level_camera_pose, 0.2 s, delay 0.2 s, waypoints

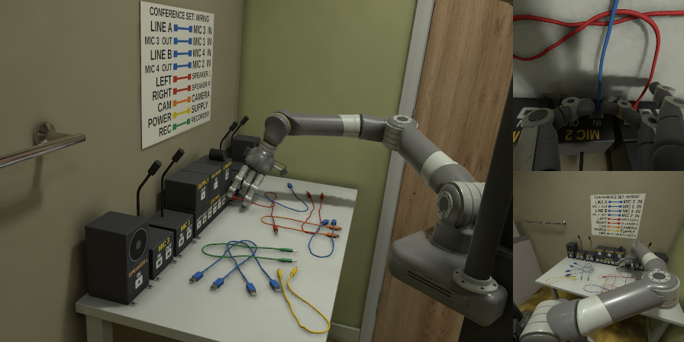R -8 538 1433, -39 92 -1, -20 -9 -98, 8, tips 0 -18 158, 30 95 176, 0 13 161, -30 95 176. Camera 574, 2 30 95, 100 -7 0
R498635608461592499480491402008t500500500i500500500m500500500r500500500

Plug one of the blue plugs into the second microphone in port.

R494635609460592499482491402000t500521486i500499500m500468476r500500501
